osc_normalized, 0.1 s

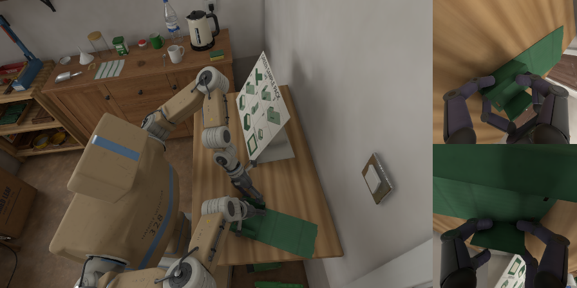R 409 68 5, 21 38 -90, -97 19 -15, 39, tips 0 -28 130, 0 27 128. L 419 93 39, 39 -29 -87, 70 -53 49, 33, tips 0 25 129, 0 -24 130. Base. Camera 473 -294 922, -21 58 -79, 98 14 -16

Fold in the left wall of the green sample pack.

[0.000, 0.000, 0.000, 0.000, 0.000, 0.000, 0.37, 0.000, 0.000, 0.000, 0.000, 0.001, 0.009, 0.002, 0.000, -0.001, 0.000, 0.000, 0.000, 0.42, 0.000, 0.009, 0.002, 0.000, 0.000, 0.000, 0.000, 0.000, 0.000]
